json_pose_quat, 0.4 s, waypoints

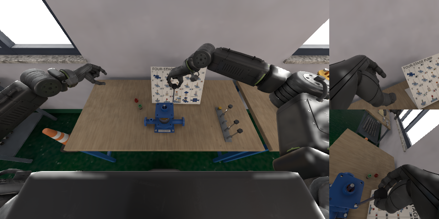R 531 -49 1181, 0 0 -100, 38 92 -1, 21, tips 13 22 104, 20 55 106, 5 56 105, -8 35 48, -18 35 43. L 517 280 1243, 30 -50 -81, -94 0 -34, 24, tips 13 -14 104, 13 -64 105, 6 -37 63, -8 -34 56, -18 -33 50. Base. Head 0 57. Camera 124 2 1589, 54 0 -84, 0 -100 0
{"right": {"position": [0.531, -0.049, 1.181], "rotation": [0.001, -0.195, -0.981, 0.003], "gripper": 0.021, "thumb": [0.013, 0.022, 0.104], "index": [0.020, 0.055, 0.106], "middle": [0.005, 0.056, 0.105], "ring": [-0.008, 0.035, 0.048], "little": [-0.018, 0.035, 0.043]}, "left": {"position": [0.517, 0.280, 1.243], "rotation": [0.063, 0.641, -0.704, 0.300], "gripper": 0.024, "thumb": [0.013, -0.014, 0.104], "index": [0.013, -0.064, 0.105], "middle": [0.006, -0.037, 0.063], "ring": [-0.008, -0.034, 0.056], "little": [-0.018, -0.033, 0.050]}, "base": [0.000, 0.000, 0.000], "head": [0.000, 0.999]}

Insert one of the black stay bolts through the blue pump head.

{"right": {"position": [0.533, -0.023, 1.179], "rotation": [-0.001, -0.173, -0.985, 0.002], "gripper": 0.006, "thumb": [0.015, 0.042, 0.098], "index": [0.019, 0.043, 0.102], "middle": [0.005, 0.047, 0.101], "little": [-0.018, 0.035, 0.044]}, "left": {"position": [0.516, 0.280, 1.243], "ring": [-0.008, -0.034, 0.055]}}
